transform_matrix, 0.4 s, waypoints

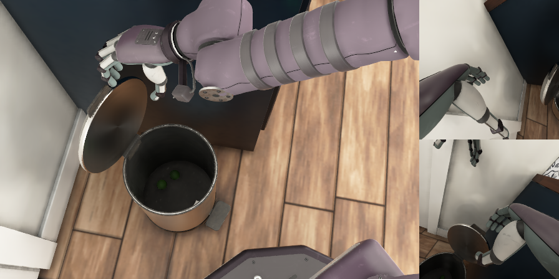R 634 -29 707, 8 22 -97, 78 59 20, 64, tips 15 3 140, 21 82 141, 4 82 140, -12 83 136, -27 86 121. L 650 258 800, 0 0 -100, -100 0 0, 114, tips 15 24 137, 21 -109 141, 4 -109 141, -13 -110 136, -28 -111 118. Camera 271 57 1389, 28 -19 -94, -57 -82 0
right matrix: -0.619 0.781 0.082 0.634 0.775 0.591 0.223 -0.029 0.126 0.202 -0.971 0.707; gripper: 0.064; thumb: 0.015 0.003 0.140; index: 0.021 0.082 0.141; middle: 0.004 0.082 0.140; ring: -0.012 0.083 0.136; little: -0.027 0.086 0.121
left matrix: 0.000 -1.000 -0.001 0.650 -1.000 0.000 0.000 0.258 0.000 0.001 -1.000 0.800; gripper: 0.114; thumb: 0.015 0.024 0.137; index: 0.021 -0.109 0.141; middle: 0.004 -0.109 0.141; ring: -0.013 -0.110 0.136; little: -0.028 -0.111 0.118

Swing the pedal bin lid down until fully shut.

right matrix: -0.739 0.609 0.288 0.691 0.673 0.645 0.363 0.018 0.035 0.462 -0.886 0.666; gripper: 0.065; thumb: 0.015 0.002 0.140; ring: -0.013 0.083 0.136; little: -0.027 0.085 0.121
